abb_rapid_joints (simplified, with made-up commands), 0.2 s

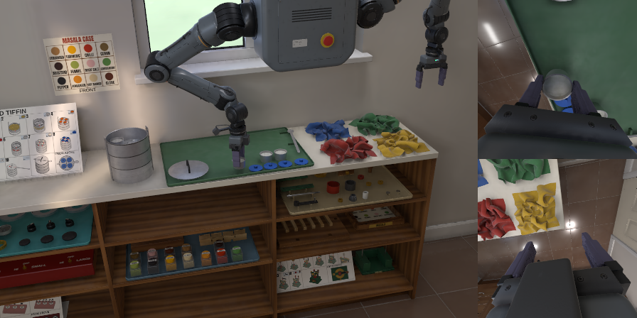R joints 14 123 -70 115 -31 12 96, 166 -627 1126, 0 0 -100, 0 -100 0, 94. L joints 46 50 -116 121 -43 -52 26, 150 212 898, 0 0 -100, 88 -47 0, 55. Torso joints 638. Base. Camera -1623 566 1822, 87 -17 -45, -22 -98 -4
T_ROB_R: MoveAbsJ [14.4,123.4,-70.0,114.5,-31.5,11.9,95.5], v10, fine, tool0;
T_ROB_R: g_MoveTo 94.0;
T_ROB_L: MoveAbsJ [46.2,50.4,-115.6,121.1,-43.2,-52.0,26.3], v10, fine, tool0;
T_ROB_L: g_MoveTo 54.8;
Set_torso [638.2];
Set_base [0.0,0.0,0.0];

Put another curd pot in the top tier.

T_ROB_R: MoveAbsJ [14.5,123.5,-69.9,114.7,-31.5,11.9,95.6], v10, fine, tool0;
T_ROB_L: MoveAbsJ [50.3,58.2,-117.0,126.9,-43.7,-50.4,24.0], v300, fine, tool0;
T_ROB_L: g_MoveTo 44.8;
Set_torso [637.0];
Set_base [-0.1,0.2,0.0];
